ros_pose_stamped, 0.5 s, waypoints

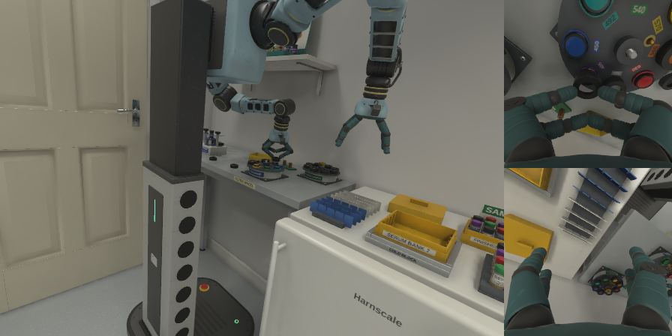R 276 -416 1051, 14 9 -99, -51 86 1, 112, tips 19 -66 131, 19 66 131, -19 66 131, -19 -66 131. L 351 -31 916, 17 20 -97, -77 64 0, 22, tips 19 19 109, 19 -20 110, -19 -6 103, -19 6 103. Base. Camera -474 -713 1130, 69 68 -25, 72 -69 11
right_pose: {position: {x: 0.2756, y: -0.4157, z: 1.0508}, orientation: {x: -0.261, y: 0.962, z: 0.026, w: 0.082}}
right_gripper: {position: 0.1117}
right_thumb: {thumb_x: 0.0186, thumb_y: -0.0659, thumb_z: 0.1311}
right_index: {index_x: 0.0186, index_y: 0.0657, index_z: 0.1312}
right_middle: {middle_x: -0.0186, middle_y: 0.0657, middle_z: 0.1312}
right_ring: {ring_x: -0.0186, ring_y: -0.0657, ring_z: 0.1312}
left_pose: {position: {x: 0.3512, y: -0.0306, z: 0.9157}, orientation: {x: -0.420, y: 0.898, z: 0.056, w: 0.119}}
left_gripper: {position: 0.0224}
left_thumb: {thumb_x: 0.0185, thumb_y: 0.0187, thumb_z: 0.1095}
left_index: {index_x: 0.0186, index_y: -0.0199, index_z: 0.1096}
left_middle: {middle_x: -0.0186, middle_y: -0.0064, middle_z: 0.1026}
left_ring: {ring_x: -0.0186, ring_y: 0.0063, ring_z: 0.1026}
base: {forward: 0.0000, left: 0.0000, turn_left: 0.000}

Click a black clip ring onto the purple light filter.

right_pose: {position: {x: 0.2757, y: -0.4156, z: 1.0508}, orientation: {x: -0.261, y: 0.961, z: 0.029, w: 0.086}}
right_thumb: {thumb_x: 0.0186, thumb_y: -0.0658, thumb_z: 0.1312}
left_pose: {position: {x: 0.3500, y: -0.0315, z: 0.9133}, orientation: {x: -0.425, y: 0.895, z: 0.058, w: 0.119}}
left_gripper: {position: 0.0082}
left_thumb: {thumb_x: 0.0185, thumb_y: 0.0117, thumb_z: 0.1056}
left_index: {index_x: 0.0186, index_y: -0.0080, index_z: 0.1026}
left_middle: {middle_x: -0.0186, middle_y: -0.0088, middle_z: 0.1042}
left_ring: {ring_x: -0.0186, ring_y: 0.0087, ring_z: 0.1042}
base: {forward: 0.0001, left: 0.0003, turn_left: -0.001}
